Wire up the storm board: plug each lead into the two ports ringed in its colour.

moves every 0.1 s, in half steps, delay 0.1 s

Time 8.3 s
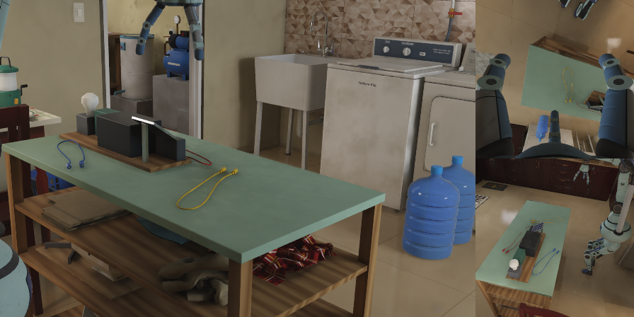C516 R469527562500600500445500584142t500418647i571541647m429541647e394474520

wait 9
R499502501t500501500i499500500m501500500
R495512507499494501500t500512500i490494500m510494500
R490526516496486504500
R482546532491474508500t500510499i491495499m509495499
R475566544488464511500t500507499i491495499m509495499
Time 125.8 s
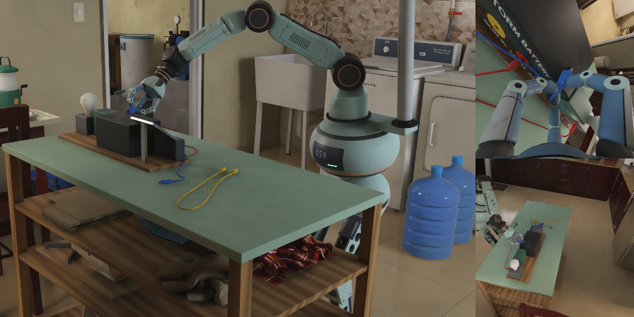C516 R412605762450570450414464536010t500497633i524514632m493504633e520519783

hold
hold
hold
hold
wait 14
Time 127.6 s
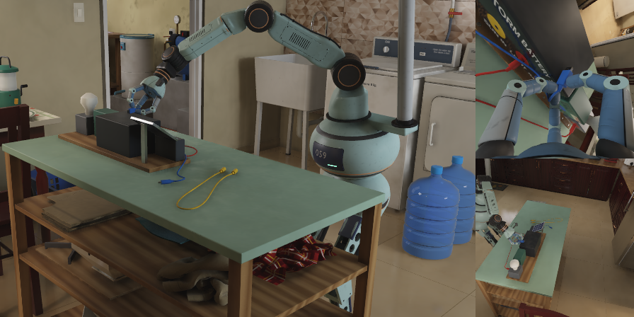C516 R412605762450570450414464536011t500496634i524514631m492504633e520519783

hold
hold
Rm507496496
hold
Ri495497499
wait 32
R503504497491498508500
R504506496479498519500
R503506497467498529500i496497499m507497496
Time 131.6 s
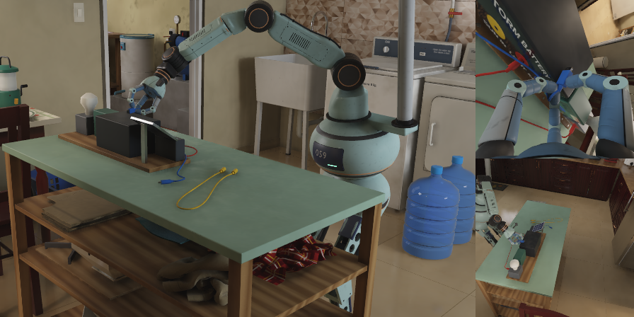C516 R413605762449568447414463536011t500496634i523514631m492504633e520519783

R501502501458500540500t500504497i498498500m506497497
R498500504453502547500m505498498
R497498505453502547500t500503498m504497498
R498500507461502540500i501500501
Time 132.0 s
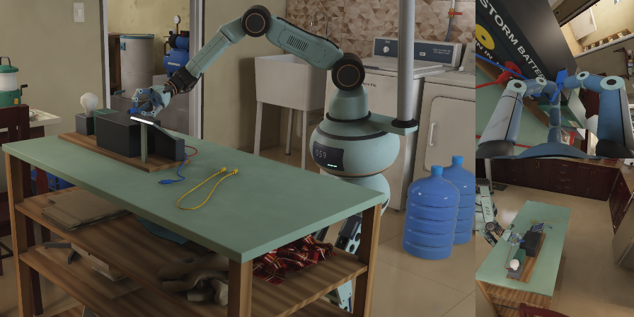C516 R413604761435534432426454548008t500496634i521512631m493505633e517525788

R501500507473502529500i502501501m503497499
R501500504485500516500m502498499
R501498501494500508500
R500498500t500504498i496498500m505496499
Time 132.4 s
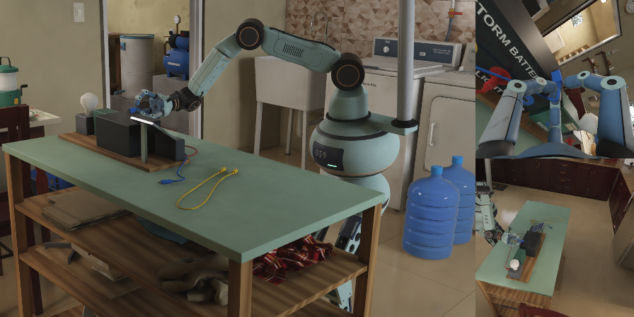C516 R412603762430505429437450559009t500496634i522512632m494505633e513536791

hold
Rt500505498
Ri496498501m506495498
Rt500505497i496498500
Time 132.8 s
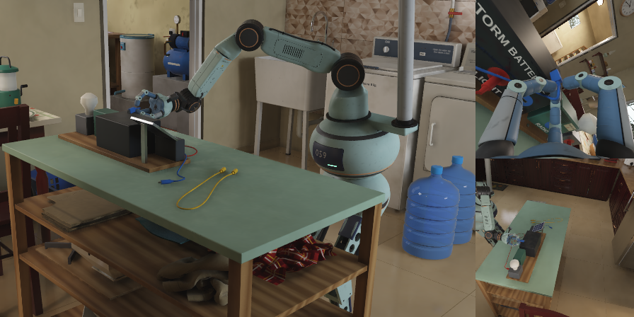C516 R412603762430503429438450560007t500495635i519511632m494505635e512536791

Ri496498500
Ri495497500
hold
Ri496497500
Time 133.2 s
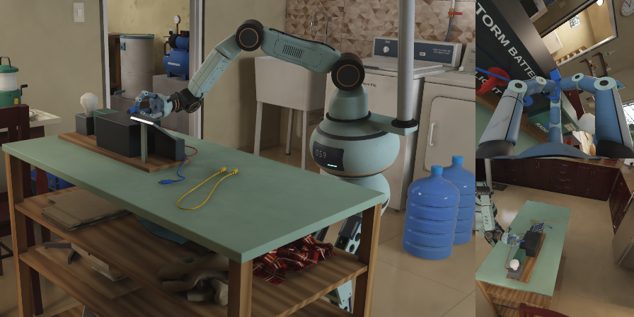C516 R412603762430503429438450560004t500495636i515509633m495505636e512536791

Ri495497500m503497497
Rt500507495i497498498m506495495
Rt500509494i495497496m509494493
hold
